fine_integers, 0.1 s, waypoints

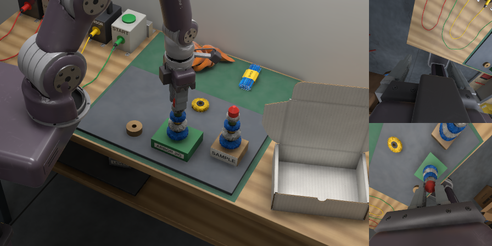R 330 -367 172, -1 0 -100, -78 -62 0, 25. L 459 243 317, 0 0 -100, 0 -100 0, 94. Base. Camera -748 -676 1229, 68 18 -71, 29 -96 3
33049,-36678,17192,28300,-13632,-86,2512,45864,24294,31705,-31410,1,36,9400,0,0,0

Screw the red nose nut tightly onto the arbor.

33114,-36701,17195,26938,-16164,-102,1650,45874,24266,31709,-31416,0,19,9400,54,1,7
